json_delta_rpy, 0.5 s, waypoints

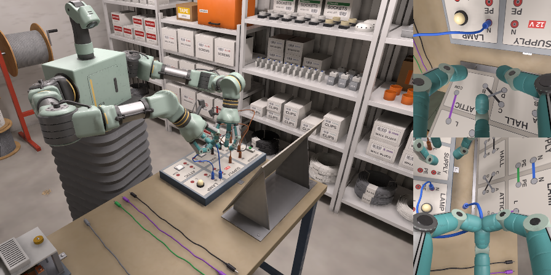R 601 -43 292, 38 52 -77, 81 -59 0, 0, tips 0 -9 133, 6 4 134, -6 4 134. L 580 111 200, 6 -35 -94, -26 90 -35, 40, tips 0 28 146, 25 -14 146, -24 -14 147. Base. Camera 1012 -833 841, -41 76 -50, 88 47 -1

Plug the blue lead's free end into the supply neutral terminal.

{"right": {"position": {"x": 0.2, "y": -0.4, "z": 0.0}, "thumb": {"thumb_x": 0.0, "thumb_y": 6.0, "thumb_z": -3.8}, "index": {"index_x": -9.4, "index_y": -5.8, "index_z": -7.0}, "middle": {"middle_x": 8.9, "middle_y": -5.3, "middle_z": -7.8}}, "left": {"position": {"x": 46.5, "y": -40.3, "z": 50.8}, "rotation": {"roll": -4.0, "pitch": -3.1, "yaw": -20.9}, "thumb": {"thumb_x": 0.0, "thumb_y": -0.6, "thumb_z": 0.0}, "index": {"index_x": 0.1, "index_y": -0.2, "index_z": -0.1}, "middle": {"middle_x": -0.1, "middle_y": -0.7, "middle_z": -0.5}}, "base": {"forward": 0.1, "left": 0.0, "turn_left": 0.0}}
